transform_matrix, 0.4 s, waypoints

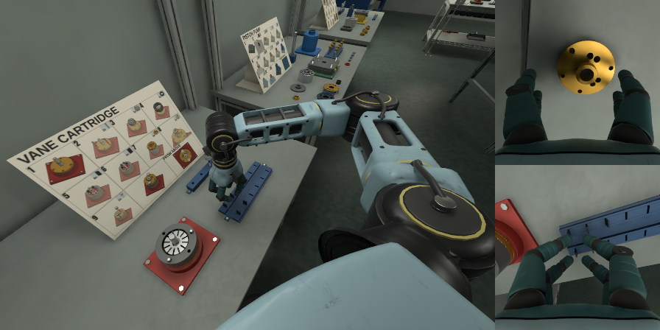R 401 -181 88, 0 1 -100, 13 -99 -1, 13, tips 18 -15 131, 19 15 131, -19 14 131, -19 -14 131. L 305 535 47, 1 0 -100, 70 -72 1, 112, tips 18 66 131, 19 -66 132, -19 -66 132, -19 66 131. Base. Camera 115 -44 572, 53 -38 -76, -58 -81 0
right matrix: 0.991 0.135 -0.005 0.401 0.135 -0.991 0.006 -0.181 -0.004 -0.006 -1.000 0.088; gripper: 0.013; thumb: 0.018 -0.015 0.131; index: 0.019 0.015 0.131; middle: -0.019 0.014 0.131; ring: -0.019 -0.014 0.131
left matrix: 0.716 0.698 0.005 0.305 0.698 -0.716 -0.003 0.535 0.002 0.006 -1.000 0.047; gripper: 0.112; thumb: 0.018 0.066 0.131; index: 0.019 -0.066 0.132; middle: -0.019 -0.066 0.132; ring: -0.019 0.066 0.131
base: 0.000 0.000 0.000

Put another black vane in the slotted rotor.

right matrix: 0.915 0.404 -0.001 0.415 0.404 -0.915 0.002 -0.243 0.000 -0.002 -1.000 0.038
left matrix: 0.717 0.697 0.005 0.305 0.697 -0.717 -0.001 0.534 0.003 0.004 -1.000 0.048; thumb: 0.019 0.066 0.131; index: 0.019 -0.067 0.132
